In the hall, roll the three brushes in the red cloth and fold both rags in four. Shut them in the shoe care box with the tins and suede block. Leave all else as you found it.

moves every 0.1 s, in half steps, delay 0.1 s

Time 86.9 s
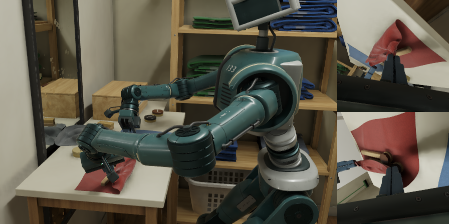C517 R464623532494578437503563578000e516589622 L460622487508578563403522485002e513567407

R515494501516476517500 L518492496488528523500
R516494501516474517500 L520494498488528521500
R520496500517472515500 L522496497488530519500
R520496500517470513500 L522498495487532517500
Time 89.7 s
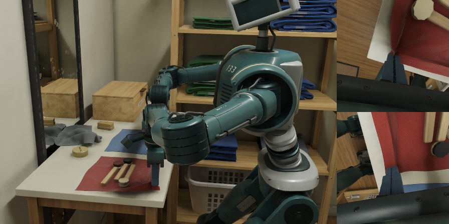C517 R494628530500600498400500498000e502573605 L493630483500600502500498600002e510563409

R507504505504492499500 L505508497496510499500
R503502503
hold
hold
R499504504502502500500 L501502496
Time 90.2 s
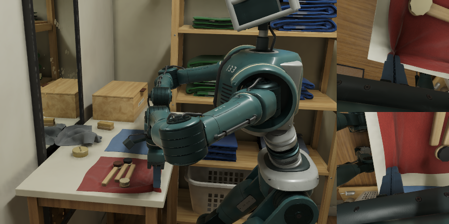C517 R495628530500600499400500493000e502573604 L494631483500600501505499600002e509564410

R498508502502504500500 L502506498
R498514500502508500500 L502508498498500500500
R496518501502510500500 L500510498498502498500
R496518501502510500500 L500510498498502498500
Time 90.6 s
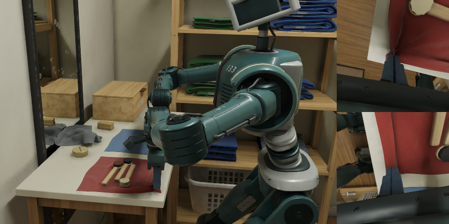C517 R494631530500600500400500497000e502575604 L494632483500600500506500600002e509564410

R496518499502508500500 L500512498
R498514498502508500500 L498510498498500500500
R498510498 L498506498
R498506500
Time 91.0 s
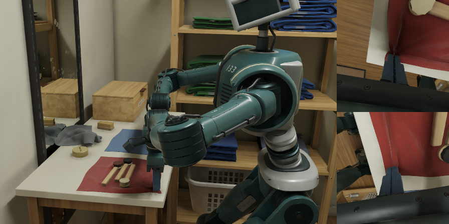C517 R494633530500600501400500502000e502576603 L494634483500600499507501600002e508565411

hold
hold
R500500500500502500500
hold
hold
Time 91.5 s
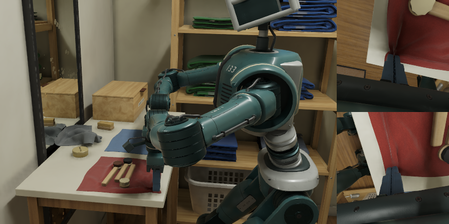C517 R494634530500600501400500503000e502576603 L494634483500600499507501600002e508565411

R500500502500500500530
hold
hold
hold
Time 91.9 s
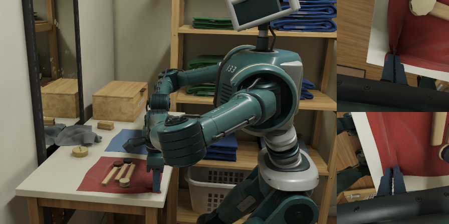C517 R494634530500600501400500503015e502576603 L494634482500600499507501600002e508565411

R500500498
hold
hold
hold
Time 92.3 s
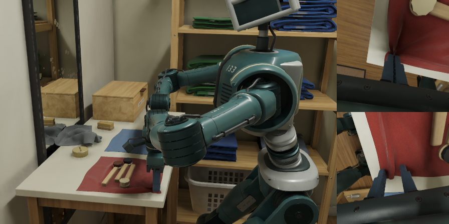C517 R494634530500600501400500503030e502576603 L494634482500600499507501600002e508565411

R498492500
R498480500
R492466502
R484460501500502500497e494472499
R469466500
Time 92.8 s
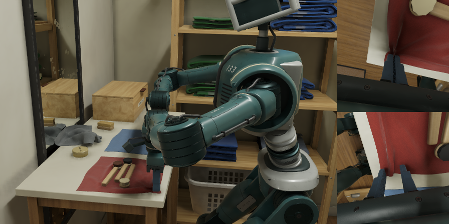C517 R493629530500600501400500503030e501573603 L494634482500600499507501600002e508565411

R457476499500504500500
R447486501500506498500
R443492502500506500497
R439494501500504500500
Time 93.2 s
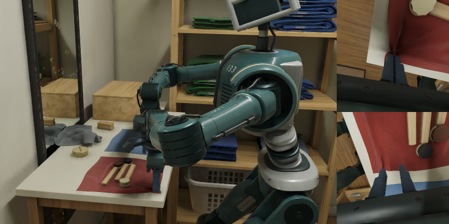C517 R483624530501600501400501506024e500570601 L494634482500600499507501600002e508565411

R439494501500504500500
R441494500500506500500
R447494501498506502497
R459496500
